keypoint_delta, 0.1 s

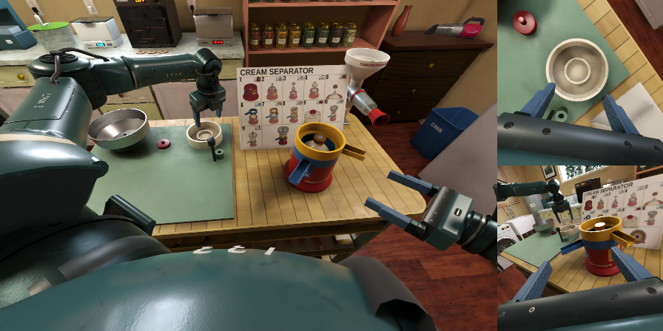R 291 332 230, -64 17 75, 76 0 65, 99. L -148 396 591, -18 96 20, 74 0 67, 80. Base. Head 31 48. Camera 528, 0 74 67, 100 0 0

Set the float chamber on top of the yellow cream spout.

R500500500501500500500501501 L474525516497498504495498507 B500500500 E500500
